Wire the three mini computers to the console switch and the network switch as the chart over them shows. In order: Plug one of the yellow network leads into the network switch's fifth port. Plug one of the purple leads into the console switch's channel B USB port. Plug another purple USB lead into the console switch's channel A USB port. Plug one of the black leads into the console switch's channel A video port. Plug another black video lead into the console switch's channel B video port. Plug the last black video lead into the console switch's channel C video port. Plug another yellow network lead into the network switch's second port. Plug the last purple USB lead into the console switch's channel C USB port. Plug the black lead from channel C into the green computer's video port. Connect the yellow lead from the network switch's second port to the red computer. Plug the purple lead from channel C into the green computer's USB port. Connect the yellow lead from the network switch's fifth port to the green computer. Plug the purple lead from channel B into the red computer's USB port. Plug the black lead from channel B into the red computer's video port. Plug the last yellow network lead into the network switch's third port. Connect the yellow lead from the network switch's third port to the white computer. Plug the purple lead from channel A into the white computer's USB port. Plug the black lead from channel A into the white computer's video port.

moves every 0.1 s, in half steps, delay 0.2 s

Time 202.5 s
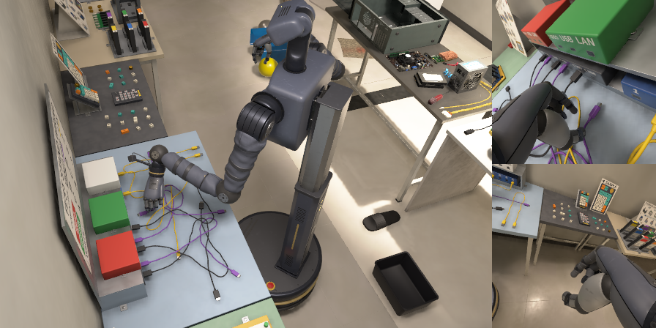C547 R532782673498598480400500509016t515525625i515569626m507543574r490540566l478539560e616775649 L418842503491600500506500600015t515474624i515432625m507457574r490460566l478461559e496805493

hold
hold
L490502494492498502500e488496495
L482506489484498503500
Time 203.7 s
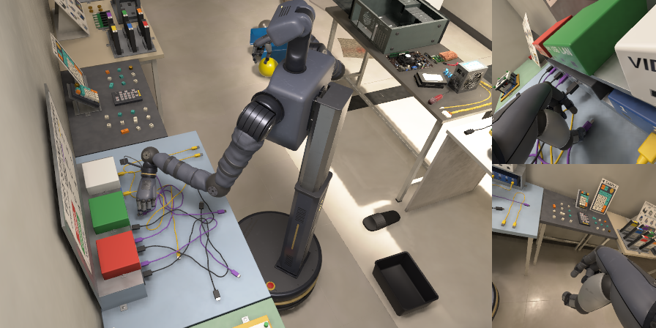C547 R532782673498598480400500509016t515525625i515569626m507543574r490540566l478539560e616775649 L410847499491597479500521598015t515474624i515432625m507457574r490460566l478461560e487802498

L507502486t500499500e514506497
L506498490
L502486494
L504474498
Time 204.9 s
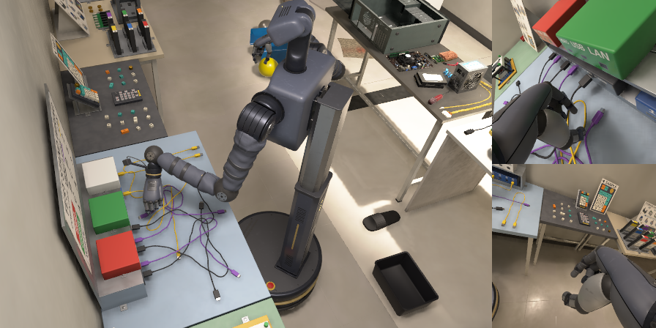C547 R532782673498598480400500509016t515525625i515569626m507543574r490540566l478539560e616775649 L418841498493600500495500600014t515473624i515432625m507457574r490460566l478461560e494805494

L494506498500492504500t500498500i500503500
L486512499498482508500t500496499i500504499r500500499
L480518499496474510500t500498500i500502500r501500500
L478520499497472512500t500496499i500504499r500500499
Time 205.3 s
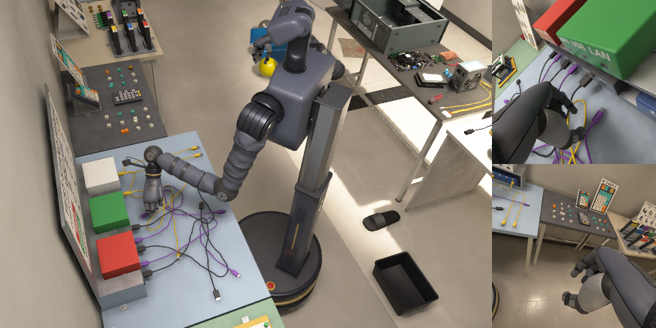C547 R532782673498598480400500509016t515525625i515569626m507543574r490540566l478539560e616775649 L417842498491600499490500600012t515472624i515434625m507457574r490460566l478461560e493805496

L482524499496476510500t500501501i500500501r500500501
L488526499498482506500t500497499i500503499m500500499r499500500
L496526498500490504500t500502501i500499501m499500500
L500524498t500501500i500499500
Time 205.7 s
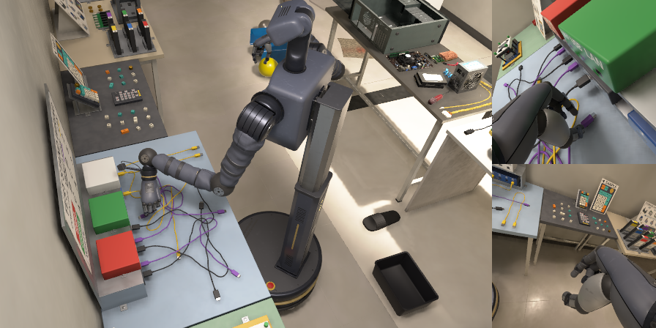C547 R532782673499598480400500509016t515525625i515569626m507543574r490540566l478539560e616775649 L413846498485599495474501596008t515470624i515437625m507457574r490460566l479461560e490804500

L500518498m500500501
L500512500
L500506500
hold
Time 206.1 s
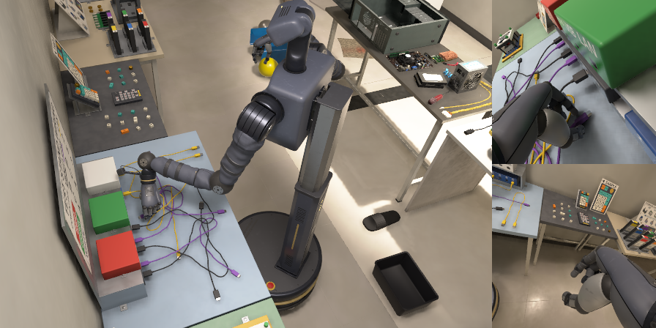C547 R532782673498598480400500509016t515525625i515569626m507543574r490540566l478539560e616775649 L413851498484598494469500595009t515471624i515436625m506457574r490460566l478461560e490804502

hold
Lt500496500i500503500
Lt500495500i500504500
Li500504500
Lt500501500
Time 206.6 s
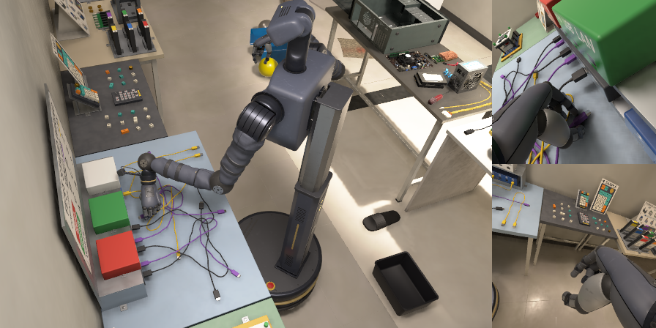C547 R532782673498598480400500509016t515525625i515569626m507543574r490540566l478539560e616775649 L413852498484598494470500595008t515469624i515437625m506457575r490460566l478461560e490804502

L500500500t501496498i501505498m500500499l500500499
Lt501489497i502511497m500500497r501500497l500500497
Lt501484495i502514495l501500497
L500496500m500500497r500500497
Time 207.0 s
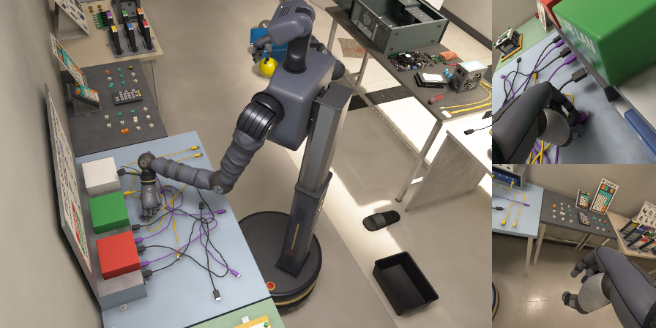C547 R532782673498598480400500509016t515525625i515569626m507543574r490540566l478539560e616775649 L413852498484598494470500595006t515468624i516439625m506457574r490460566l478461560e490804502

L500494500498500500500i502513495m500500497r500500497l501499498
Lm500500497r500500497l501499498
Li501508497m500500497r500500497l500500498
Lm500500497r500500497l500500498
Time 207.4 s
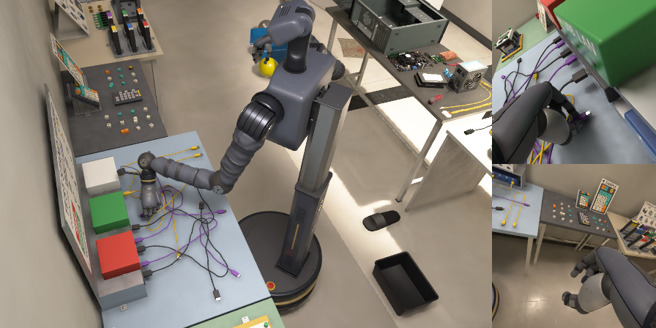C547 R532782673498598480400500509016t515525625i515569626m507543574r490540566l478539560e616775649 L413851498483598493470501595000t515460622i517446623m507456570r490460562l479460556e490804502

Lt502491497m500500497l500500498
L500498500502500500500i501509497m500500497r500499497l500499498
L498498502508502502500m500500497l500499498
L498498502516506505500
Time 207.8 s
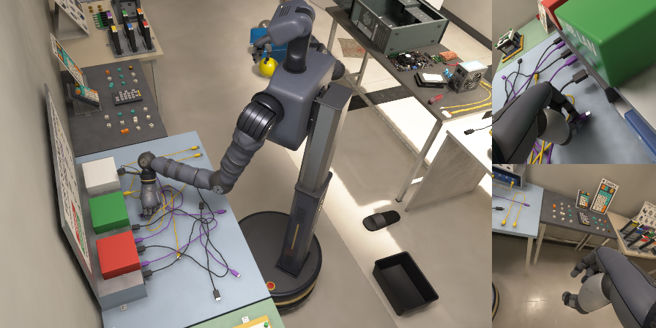C547 R532782673498598480400500509016t515525625i515569626m507543574r490540566l478539560e616775649 L413851498483598493470501595000t515461622i516444624m507456566r490460559l479460553e490804502

L500498504524508507500i502512496m500499498r499499499l500499499
L500498506530510509500
L498498508532510509500e525506479
L496498508532510509500r500498499e521504467
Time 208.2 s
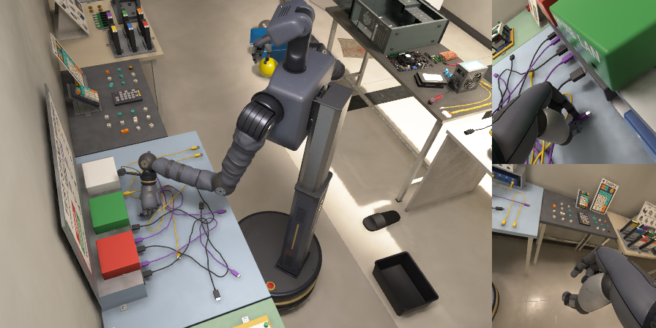C547 R532782673499598480400500509016t515525625i515569626m507543574r490540566l478539560e616775649 L412850499481598505473490596000t515462623i516443625m507456564r490459557l478459552e493805501

L496498508534510509500e518502459
L496500508534510511500e520500457
L496502508534510511500e520498457
L498504510534510509500e519500469
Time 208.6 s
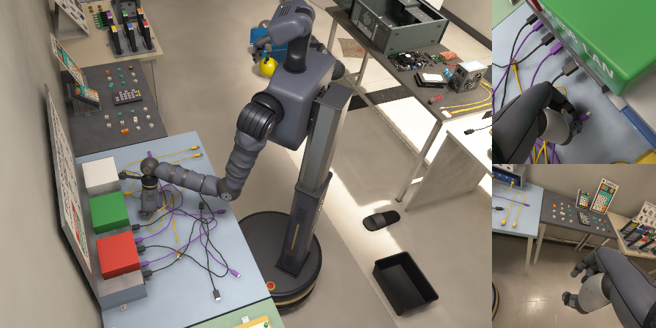C547 R532782673499598480400500509016t515525625i515569626m507543574r490540566l478539560e616775649 L411850502475591534483462591000t515462623i516443625m507455563r490457556l478458551e498806492

L498502508530510507500
L496502508526508507500
L498506506518504505500
L500508502512502501500
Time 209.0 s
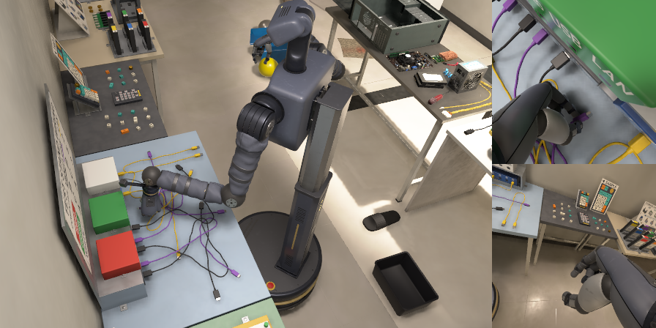C547 R532782673498598480400500509016t515525625i515569626m507543574r490540566l478539560e616775649 L411850505473579556492441580000t515462623i516443625m507455563r490457556l478458551e502806488

L500504500506502502500
hold
hold
Lt502491498i502509497
